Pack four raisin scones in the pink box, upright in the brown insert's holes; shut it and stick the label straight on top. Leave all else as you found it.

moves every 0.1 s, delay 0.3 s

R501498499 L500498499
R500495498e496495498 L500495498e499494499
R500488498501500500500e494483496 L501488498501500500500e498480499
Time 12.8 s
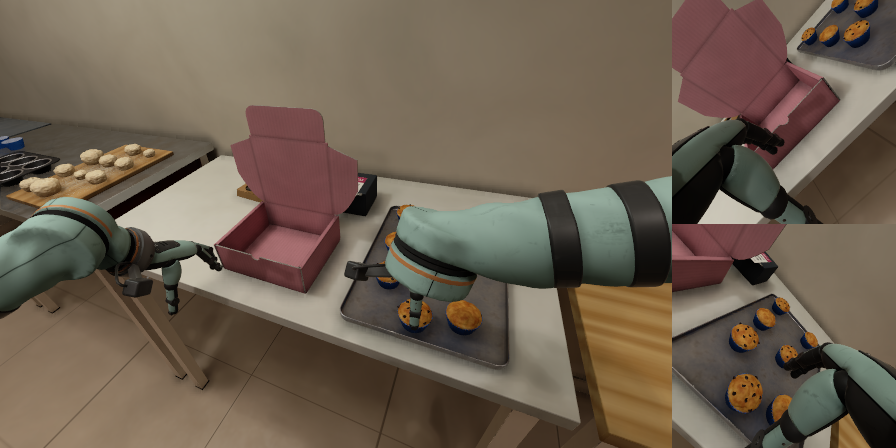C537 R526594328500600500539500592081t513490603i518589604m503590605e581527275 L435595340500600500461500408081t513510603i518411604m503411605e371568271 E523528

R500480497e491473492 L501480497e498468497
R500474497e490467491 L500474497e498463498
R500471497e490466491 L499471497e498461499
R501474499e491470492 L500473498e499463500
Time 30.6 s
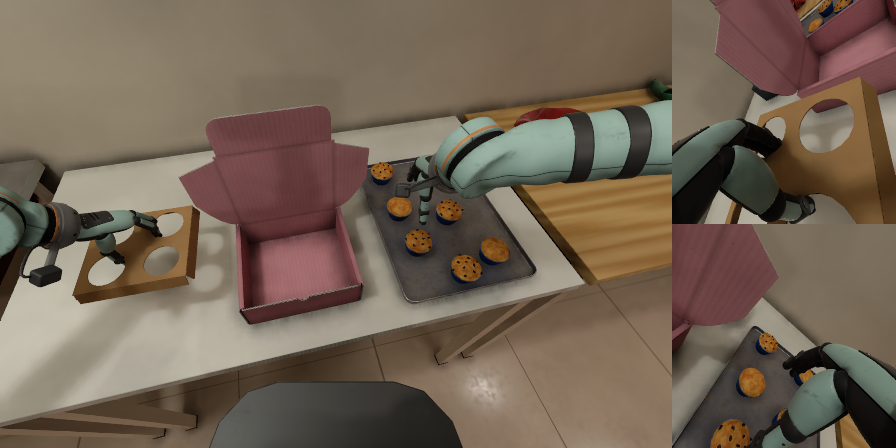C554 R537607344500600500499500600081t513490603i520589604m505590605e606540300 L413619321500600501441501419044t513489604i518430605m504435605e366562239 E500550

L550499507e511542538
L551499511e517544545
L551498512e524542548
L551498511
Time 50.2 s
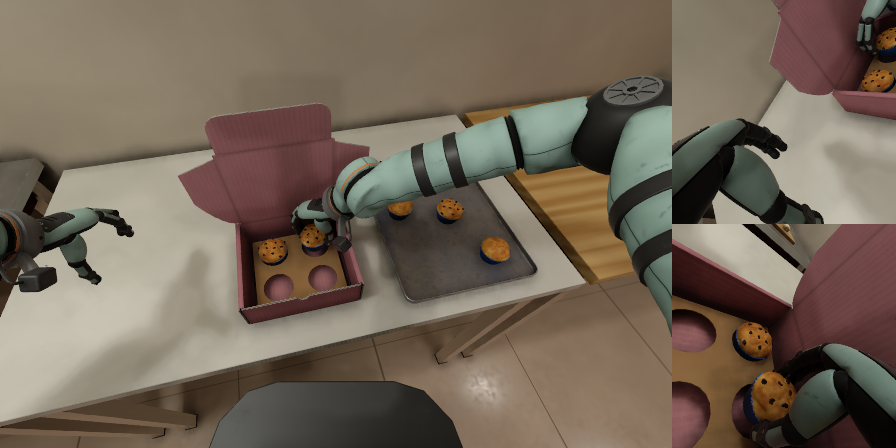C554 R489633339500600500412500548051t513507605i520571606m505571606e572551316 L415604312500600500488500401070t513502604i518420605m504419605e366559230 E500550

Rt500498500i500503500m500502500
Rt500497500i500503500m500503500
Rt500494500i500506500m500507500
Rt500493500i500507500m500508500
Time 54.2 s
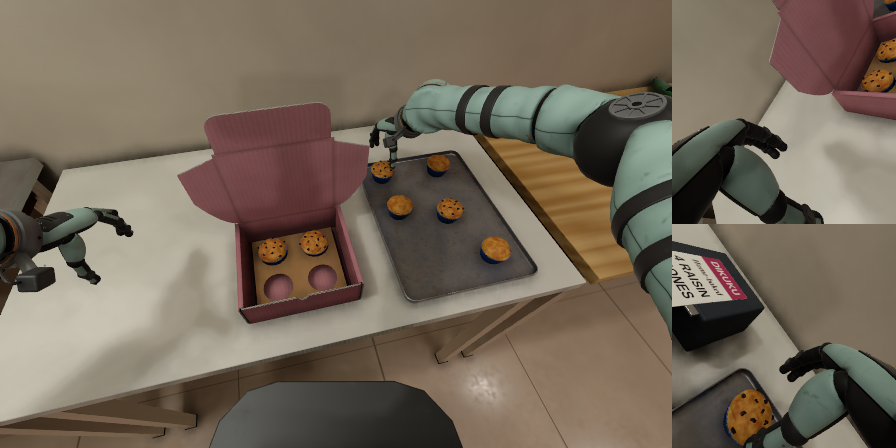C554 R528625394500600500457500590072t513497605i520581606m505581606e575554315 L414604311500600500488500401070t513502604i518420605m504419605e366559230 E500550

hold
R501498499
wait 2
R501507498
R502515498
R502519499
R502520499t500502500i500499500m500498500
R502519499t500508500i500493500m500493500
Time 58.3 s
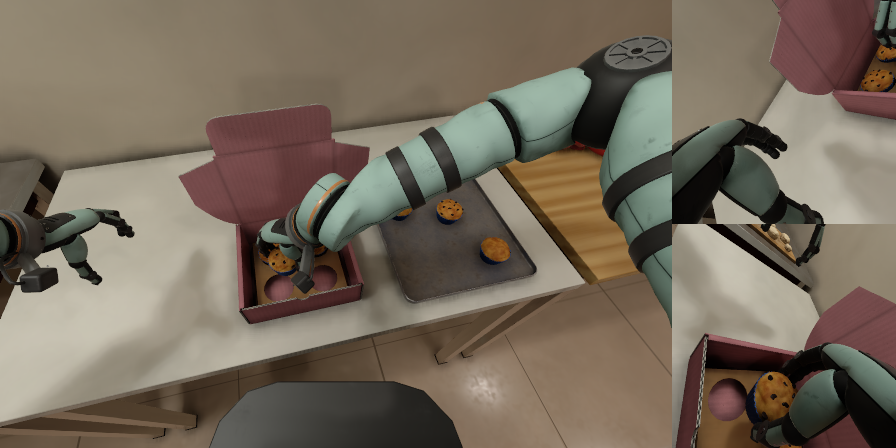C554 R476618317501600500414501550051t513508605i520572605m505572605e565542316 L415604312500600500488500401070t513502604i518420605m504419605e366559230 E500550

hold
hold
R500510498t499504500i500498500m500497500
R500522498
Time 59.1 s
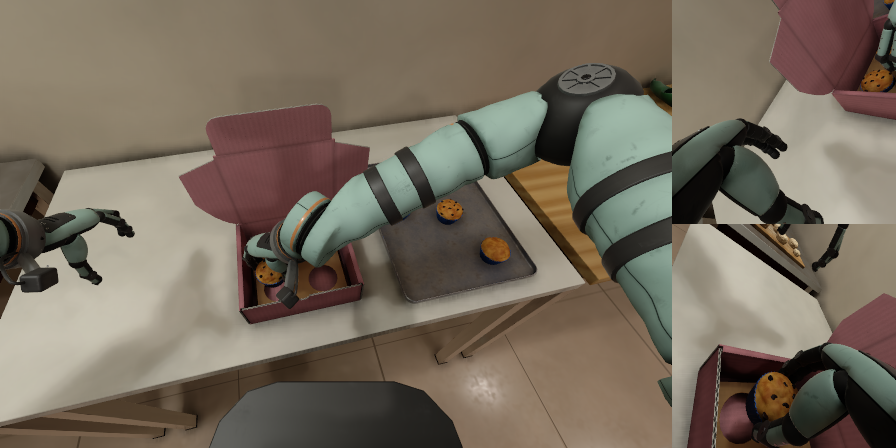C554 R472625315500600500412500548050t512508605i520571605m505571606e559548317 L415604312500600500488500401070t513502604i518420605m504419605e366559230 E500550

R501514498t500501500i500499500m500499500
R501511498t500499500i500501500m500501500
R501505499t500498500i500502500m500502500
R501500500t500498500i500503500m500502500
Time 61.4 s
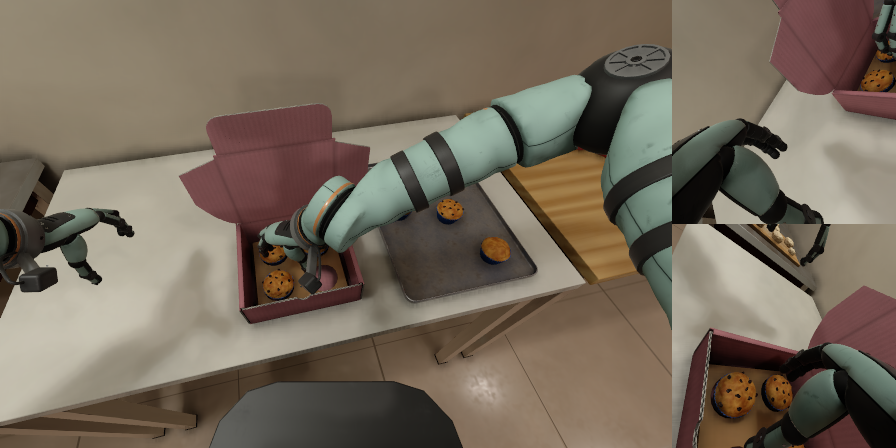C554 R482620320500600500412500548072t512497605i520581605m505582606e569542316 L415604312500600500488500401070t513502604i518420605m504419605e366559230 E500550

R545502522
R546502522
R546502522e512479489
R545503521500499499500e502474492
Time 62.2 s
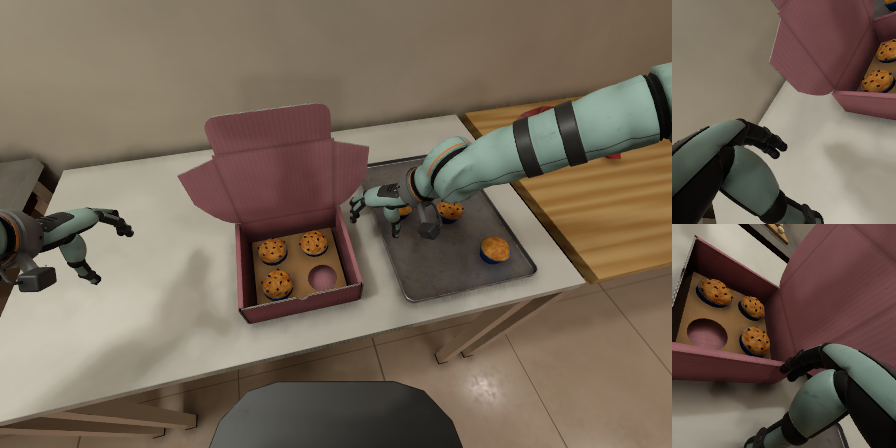C554 R521622340500600500412500547072t512497605i520581605m505582606e592530306 L414604312500600500488500401070t513502604i518420605m504419605e365559230 E500550

R546501521
R546502521
R543502521
R536502518
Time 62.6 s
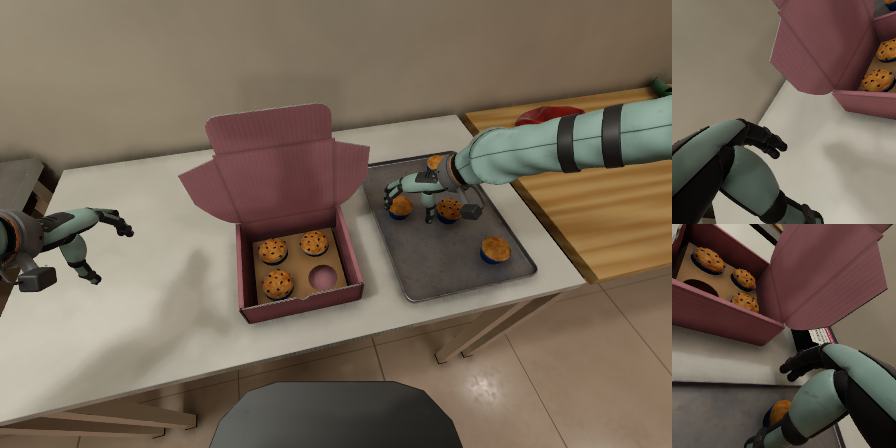C554 R539623350500600500412500548072t512497605i520581605m505582606e606538300 L414604312500600500488500401070t513502604i518420605m504419605e366560230 E500550

R529501514
R521500509e501506500
R513500505e500501500
R506499502
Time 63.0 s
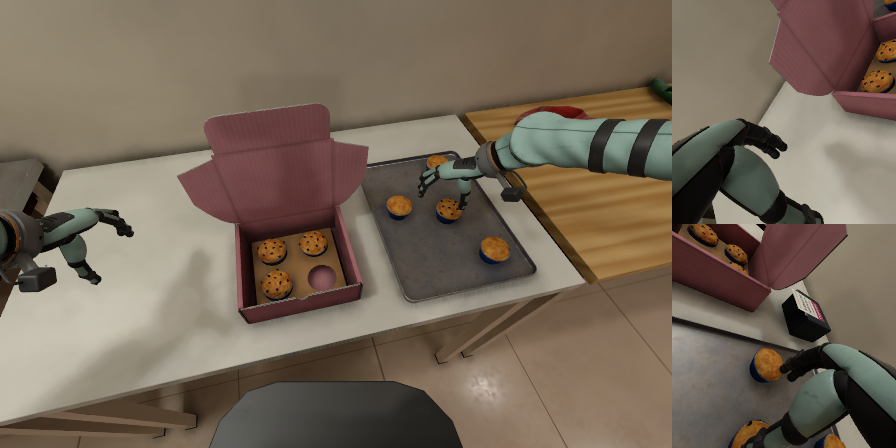C554 R558625359500600499412500548072t512497605i520581605m505582606e613549294 L414604312500600500488500401070t513502604i518420605m504419605e365560230 E500550

hold
hold
hold
hold
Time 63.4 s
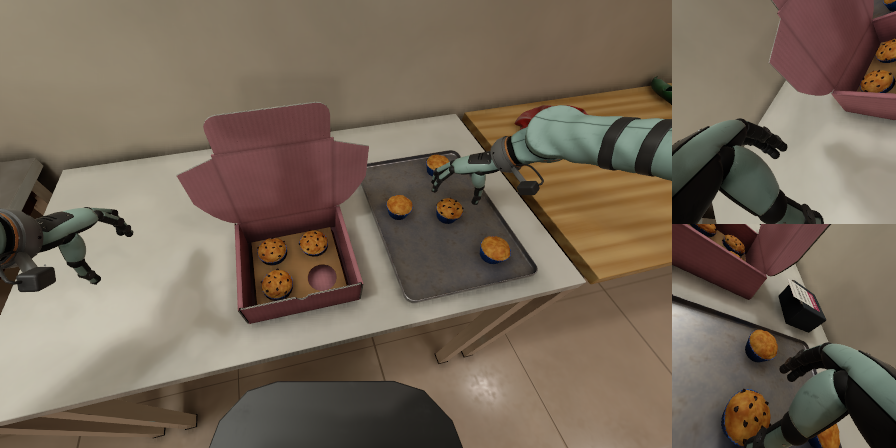C554 R564625362500600500412500548072t512497605i520581605m505582606e614550294 L414603312500600500488500401070t513502604i518420605m504419605e365560230 E500550

hold
R499499499
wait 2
R501500499
R501507499
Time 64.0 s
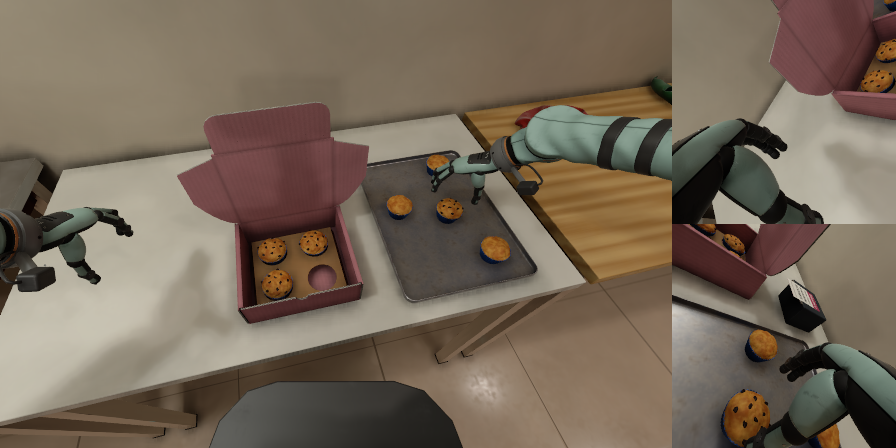C554 R564625362500600500412500548072t512497605i520581605m505582606e614550294 L414603312500600500488500401070t513502604i518420605m504419605e365560230 E500550

R501514499
R502518499
R502520500t500502500i500497500m500498500
R502519500t500507500i500492500m500493500
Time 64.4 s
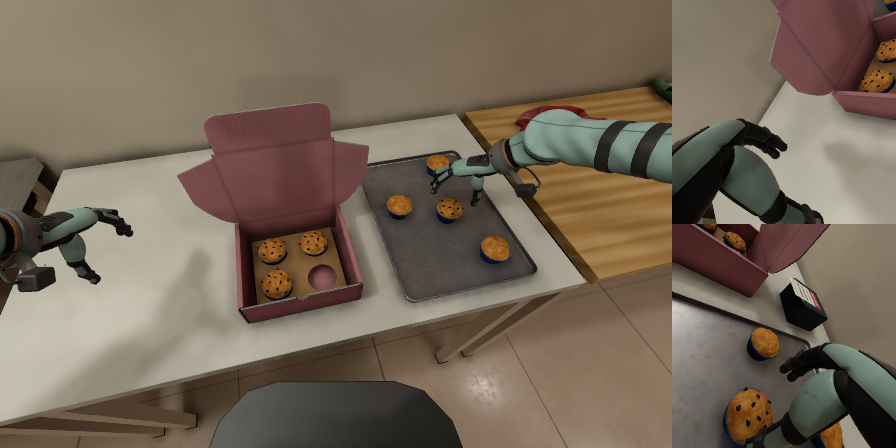C554 R564628362500600500412500548072t512497605i520581605m505582606e613551294 L414603312500600500488500401070t513502604i518420605m504419605e365560230 E500550

R501516499t500511500i500488500m500489500
R501508498t500510500i500490500m500489500
Rt500508500i500495500m500495500
Rt500499500i500499500m500500499
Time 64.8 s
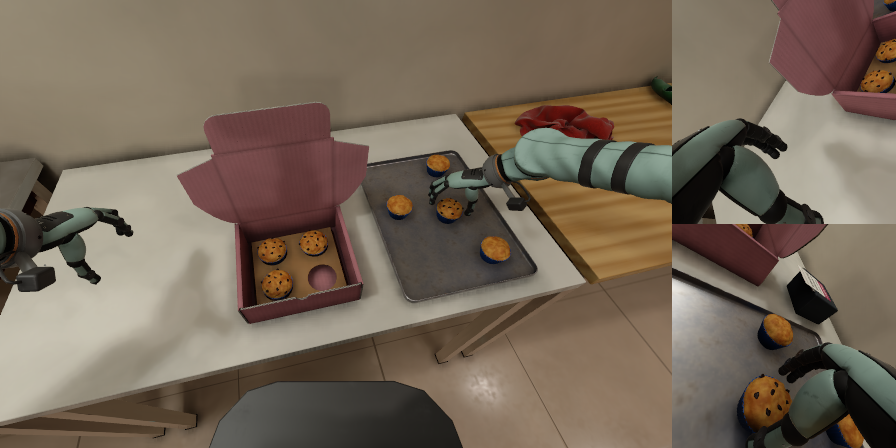C554 R565637362500600500412500548063t512501605i520576605m505577606e612557295 L414603312500600500488500401070t513502604i518420605m504419605e365560230 E500550

Rt501502500i499498500m500500499
R500496500
R500482500t501504500m500498500
R498467498t500503500i500498500e503477499
R492457494t500503500m500498500
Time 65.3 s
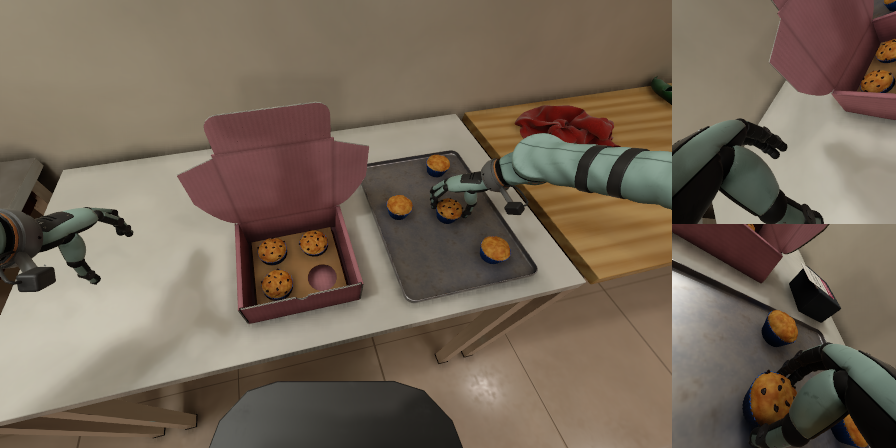C554 R565638362500600500412500548054t512505605i520571605m505572605e612559295 L414603312500600500488500401070t513502604i518420605m504419605e365560230 E500550

R484455489i500497500m500498500
R472467482
R461481476
R455491474e488477509
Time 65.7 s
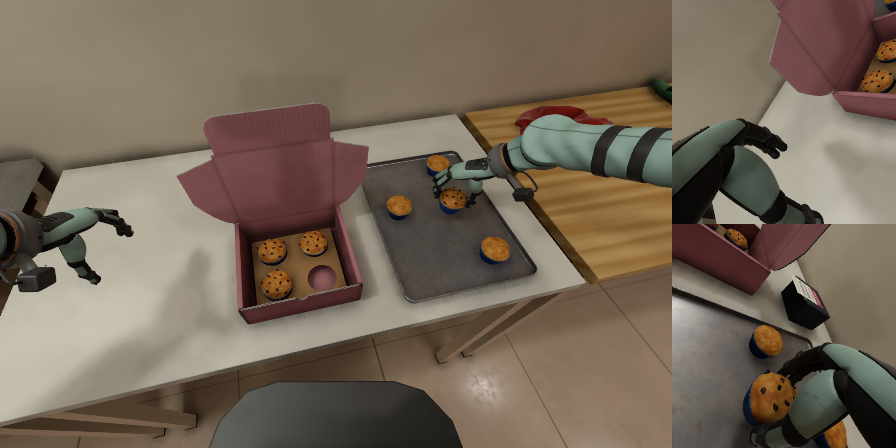C554 R563626362500600500412500548053t513505605i520571605m505571605e613550294 L414604312500600500488500401070t513502604i518420605m504419605e365560230 E500550

R454496473e480474513
R454498472e474474516
R453498472t499504500e465472519
R454499471e469483517
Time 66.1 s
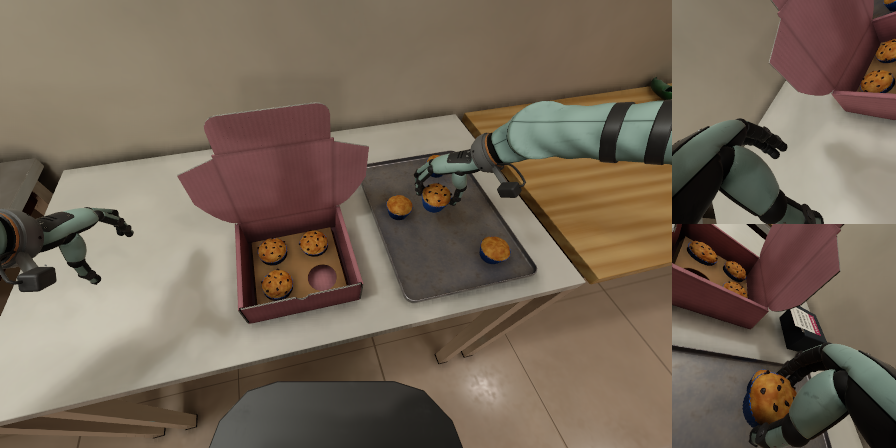C554 R547617352500600500412500548052t513505605i520570605m505570605e611539295 L414603312500600500488500401070t513502604i518420605m504419605e365559230 E500550

R454499470e478504515
R454500471
R455500473
R455500473
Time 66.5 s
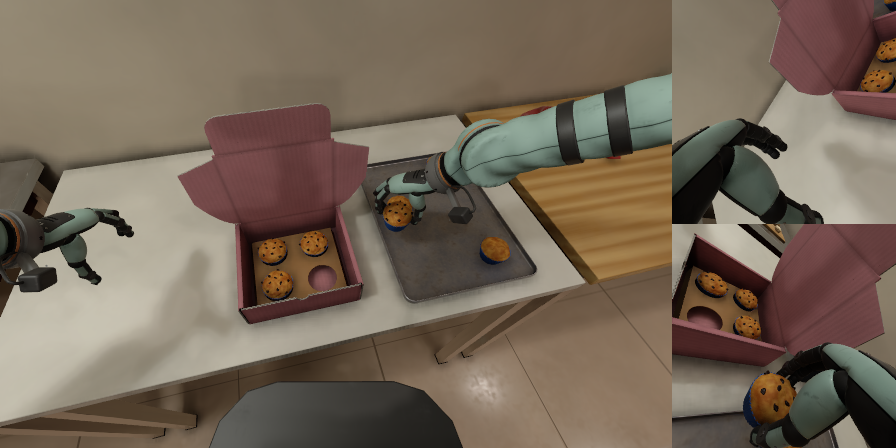C554 R527617340501600500412501548052t512506605i520570605m505570605e598528302 L414604312500600500488500401070t513502604i518420605m504419605e366559230 E500550

R456501473
R462500476
R471500482
R485500489
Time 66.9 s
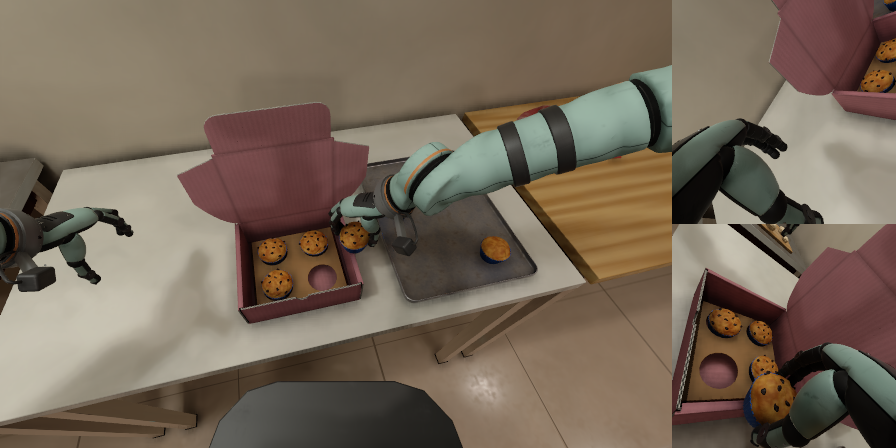C554 R506617328501600500412501548051t512506605i520570605m505570605e589536309 L414604312500600500488500401070t513502604i518420605m504419605e365559230 E500550

R497499496t501503500i500497500m500498500
hold
hold
hold
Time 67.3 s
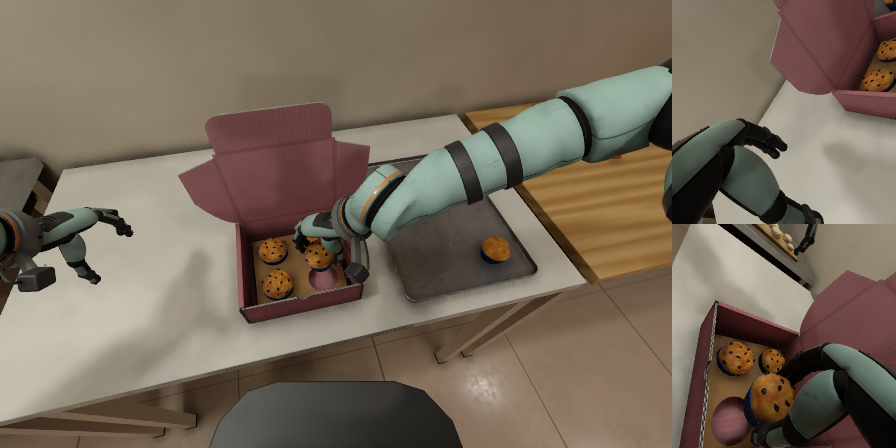C554 R493618320501600500412501548051t512506605i520570605m505570605e580541313 L415604312500600500488500401070t513502604i518420605m504419605e366559230 E500550

hold
R501510499
R502522499
R502528500
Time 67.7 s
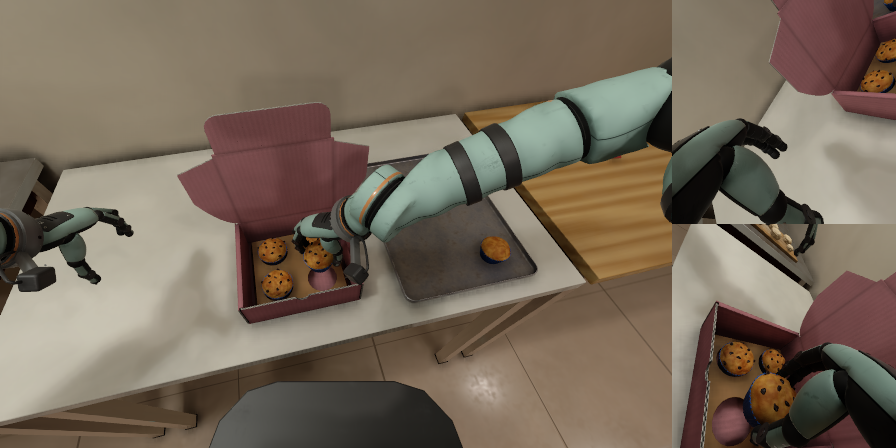C554 R493618320500600500412500548051t512506605i520569605m505570605e580541313 L414604312500600500488500401070t513502604i518420605m504419605e365559230 E500550

R502529499t500504500m500498500
R502524499
R501518499t500503500i500498500e497515500
R501514498t500501500i500499500m500499500
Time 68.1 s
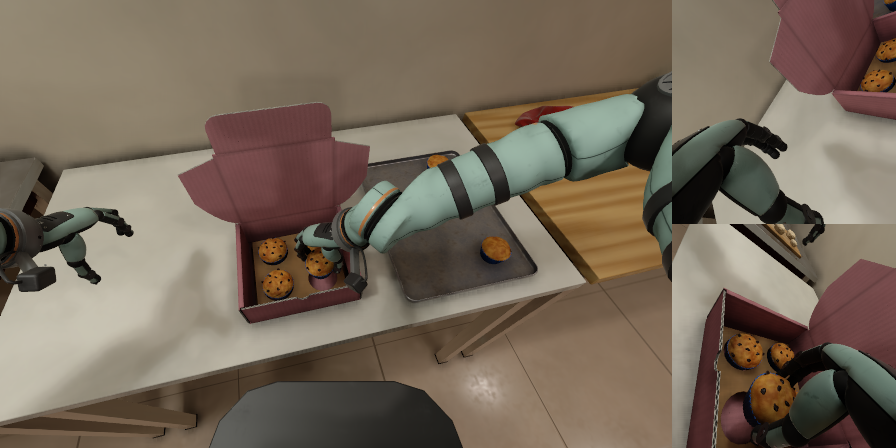C554 R493626320500600500412500548051t512506605i520569605m505570605e580549314 L415604312500600500488500401070t513502604i518420605m504419605e366559230 E500550

R501511498t500499500i500501500m500501500
R501506499t500498500i500502500m500502500
Rt500498500i500503500m500503500
Rt500497500i500503500m500503500
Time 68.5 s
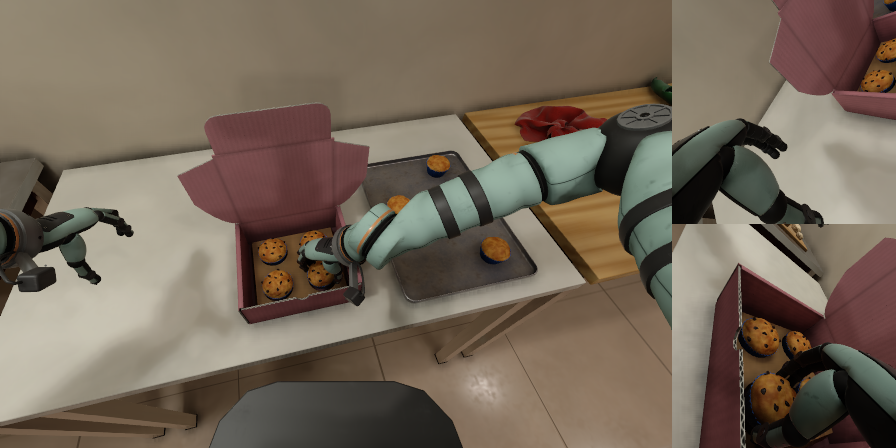C554 R493636320500600500412500548050t512506605i520569606m505569606e579557314 L414604312500600500488500401070t513502604i518420605m504419605e366559230 E500550

Rt500494500i500507500m500507500
Rt500492500i500509500m500510500
hold
Rt501498500
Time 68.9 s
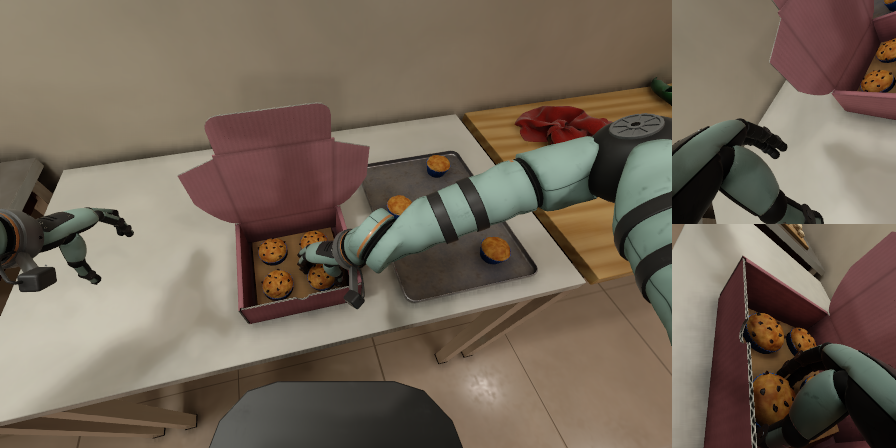C554 R493638320500600500412500548056t512504605i520572606m505572606e579559314 L414604312500600500488500401070t513502604i518420605m504419605e366559230 E500550

R502498499
hold
hold
hold
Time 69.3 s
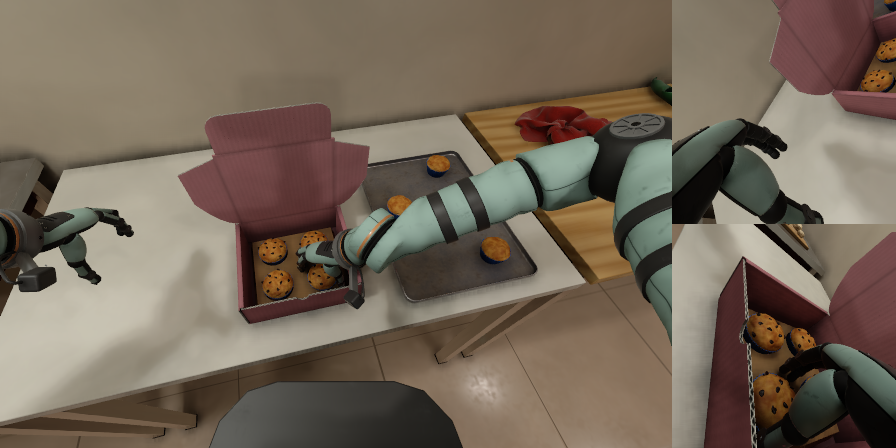C554 R493638320500600500412500548072t512496605i520581606m505581606e579559314 L414604312500600500488500401070t513502604i518420605m504419605e366559230 E500550

R501486499
R501472499
R500462500
R500456499t500502500i500498500m500498500
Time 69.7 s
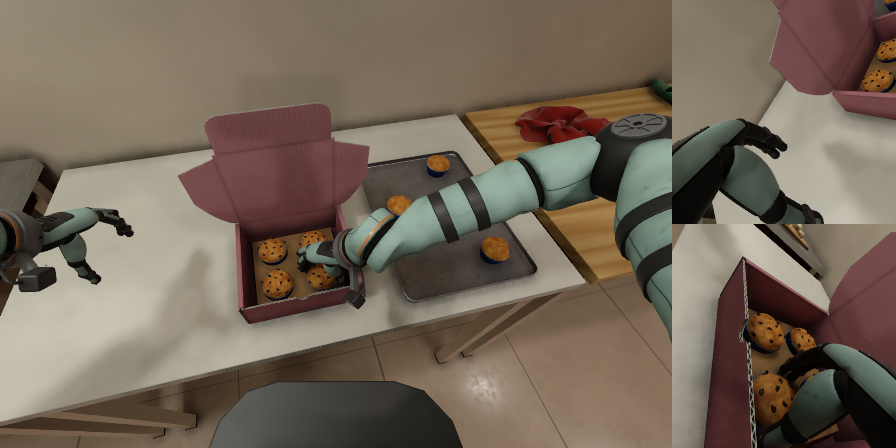C554 R494637320500600500412500548072t513497605i520581606m505582606e579558314 L414604312500600500488500401070t513502604i518420605m504419605e366559230 E500550

R501461499t500504500i500496500m500496500
R501471499m500496500e499472497
R501484499t500504500i500496500m500495500e498483498
Rt500503500i500496500m500495500
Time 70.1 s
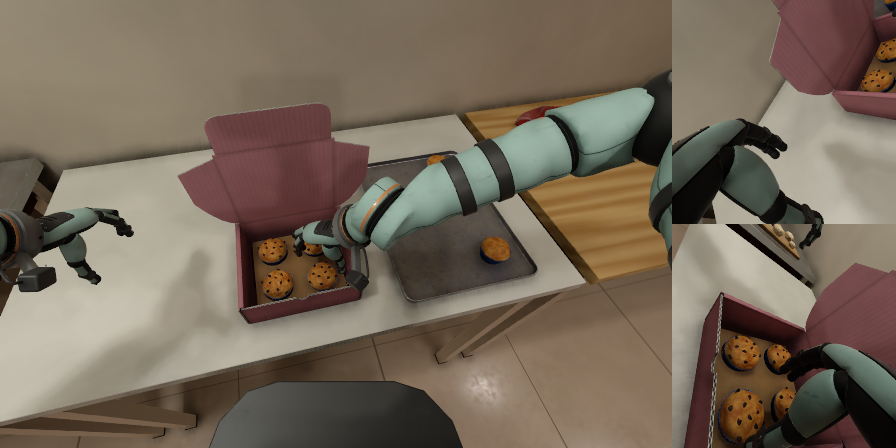C554 R494621320500600500412500548069t513498605i520580606m505581606e580545314 L414604312500600500488500401070t513502604i518420605m504419605e366559230 E500550

Rt500504500i500496500m500496500
Rt499500500i500501500m500499500
Rt500504500i500499500m500498500
Rt500499500i500501500m500499500 B497499504
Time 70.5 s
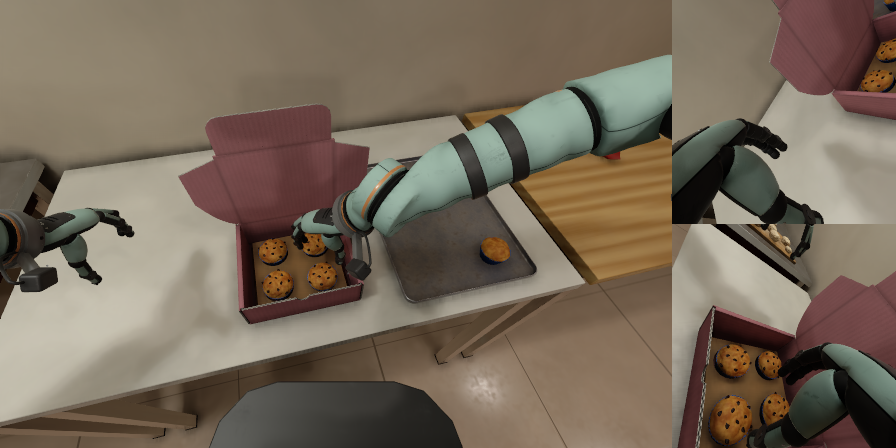C554 R494615321500600500412500548059t513503605i520575606m505575606e580538313 L414604312500600500488500401070t513502604i518420605m504419605e366559230 E500550

Rt500503500i500498500m500498500 B486494516
Rt500500499i500499500m500500499 B473487531
Rt500502500m500498500 B466484539
Rt500500499m500501500 B468486537
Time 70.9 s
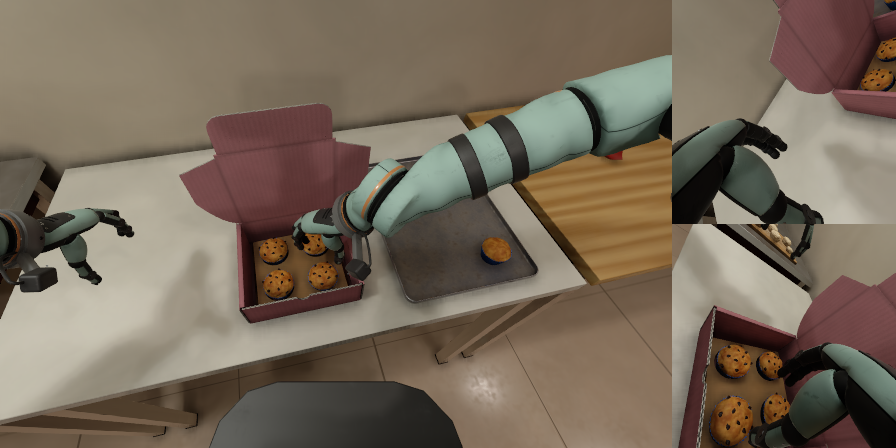C554 R494616320500600500412501548057t513505605i520574606m505573606e581538312 L415604311500600499488499401070t513502604i518420605m504419605e366559230 E500550

Rt499500500 B479491524
Rt500499500m500501500
hold
hold
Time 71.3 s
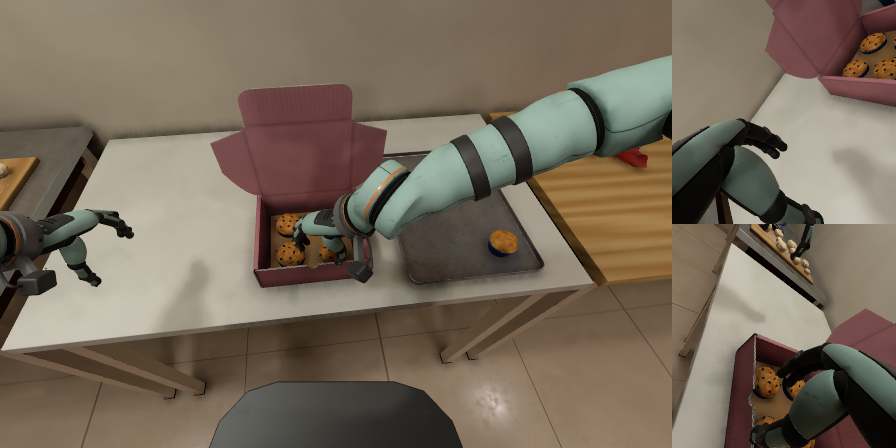C553 R494615321500600501412500548054t513506604i520573606m505573605e580538316 L415603312500600501488501401070t513502604i518420605m504419605e364560235 E500550

hold
hold
hold
hold
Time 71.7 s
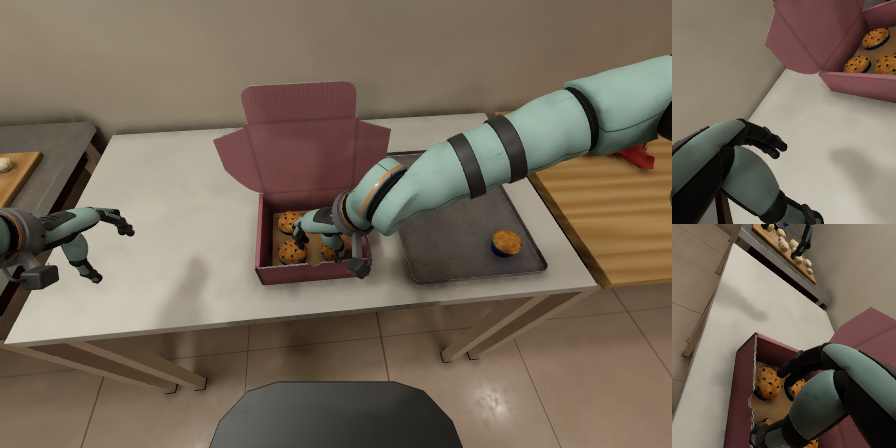C554 R494616320500600499412501548056t513505604i520573606m505573605e581538310 L415605311500600499488499401070t513502604i518420605m504419605e366559228 E500550

hold
hold
hold
R505499503499504502500 L506491506t500495500i500505500m500505500
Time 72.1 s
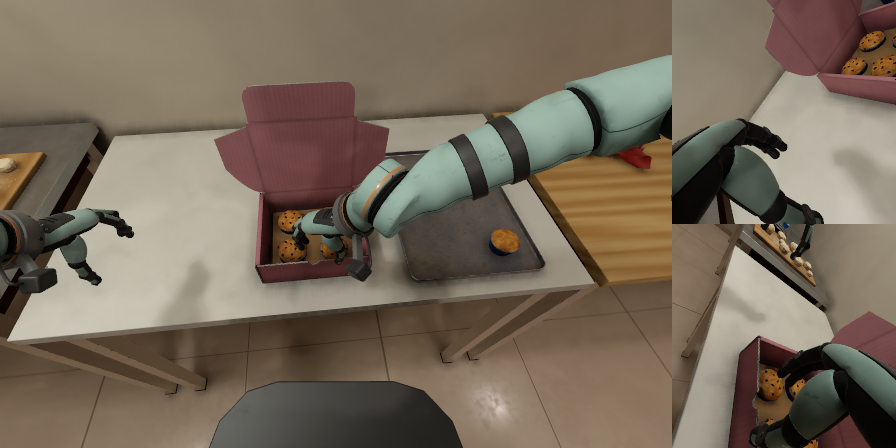C554 R493615321500600500412500548056t513505604i520573606m505573605e580538314 L414604312500600500488500401070t513502604i518420605m504419605e365560231 E500550

R510499505498509505500 L512483513501499500500t500489500i500511500m500511500
R514500510496512507500 L517477521502498500500t500488500i500512500m500512500
R516501514495515509500 L519473526502498500500t500488500i500512500m500512500e504473538
R516502515495517510500 L519470530502497500500t500489500i500512500m500512500e504501541
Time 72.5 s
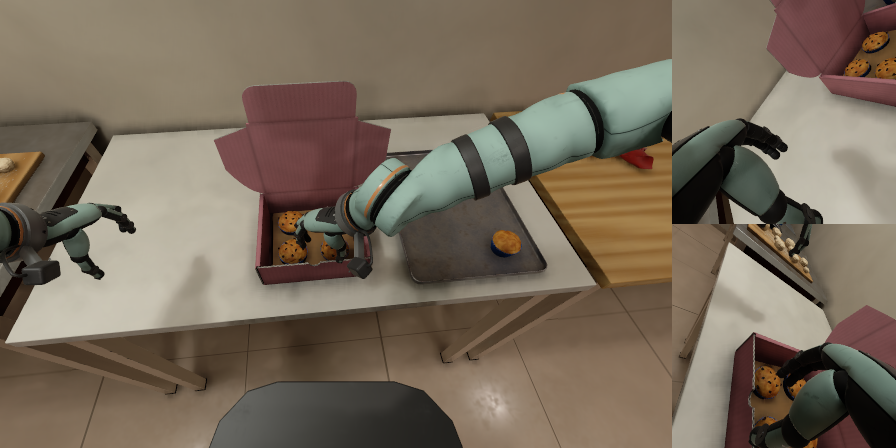C554 R495616322498600499414499552056t513505604i520573606m505573605e582539312 L416602314500600500488500401065t513499604i518423605m504422605e366557232 E500550

R516502516495518510500 L520468534503497500500t500489500i500512500m500512500
R516503516495518510500 L522467534503498500500t500490500i500506500m500505500
R517503515495518510500 L523466533503498500500t500497500i500504500m500505500
R518502515494518511500 L525466532503498500500t500497500i500502500
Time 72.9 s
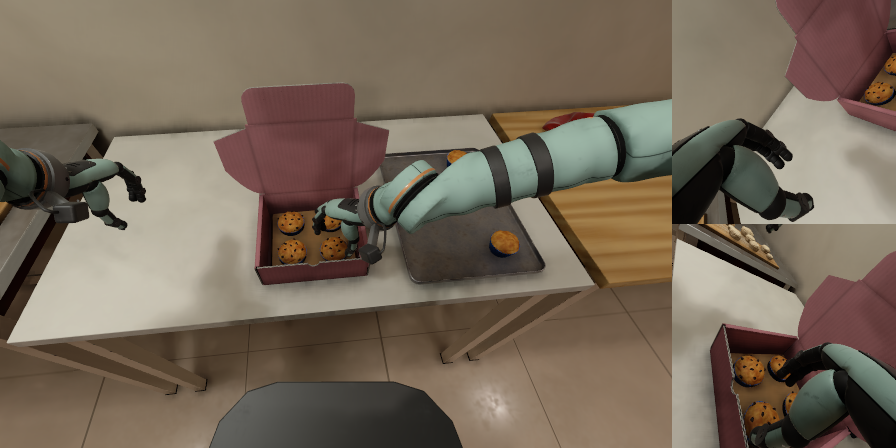C554 R500617328484598493430493571056t513505604i520573606m505573605e591546310 L423591327500600502492502400035t513485605i518438605m504437605e366549249 E500550

R518502515494518511500 L527467532504498500500t500498499i500503499
R518502515495519510500 L530469531504497500500t499500500i500501500
R517502515495518510500 L533472529504496500500t500499500i500501500
R514501512496514508500 L537476526504496500500t500495499i500503499m500502499
